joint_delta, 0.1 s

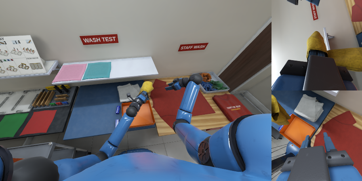R joints 29 23 102 39 -108 -55, 579 -342 1166, 44 43 -79, 70 -71 0, 46. L joints -38 2 102 -3 -11 -114, 548 -142 1199, 80 -60 5, 31 33 -89, 7. Torso joints 842. Base. Head -6 52. Camera 105 -8 1761, 61 -7 -79, -11 -99 0

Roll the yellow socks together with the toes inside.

L501500499506500289493 B500500500 E500500
